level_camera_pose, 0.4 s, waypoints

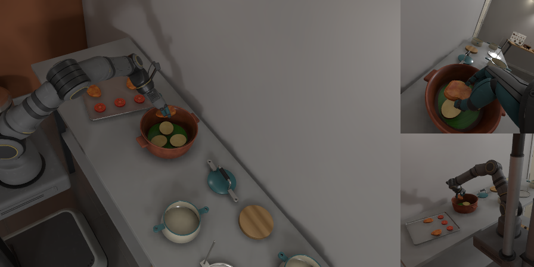R 15 962 879, 36 91 22, 51 0 -86, 24, tips 12 13 105, 12 64 105, 5 36 61. Base. Camera 1082, 12 77 63, 99 -15 0
R504741470536591522551500414024t500500500i500500500m500500500 B500500500

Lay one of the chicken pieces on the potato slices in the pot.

R505756470536591522551500414022t500502500i500498500
